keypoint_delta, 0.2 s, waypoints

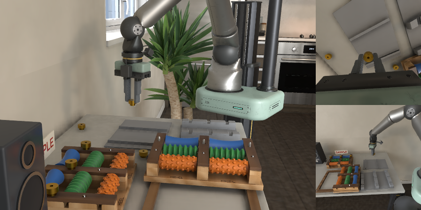R -78 278 1125, 0 100 0, 86 0 -51, 25. Base. Camera 409, 0 26 97, 100 -2 0

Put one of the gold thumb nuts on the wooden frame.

R522500444520500483480500514 B500500500
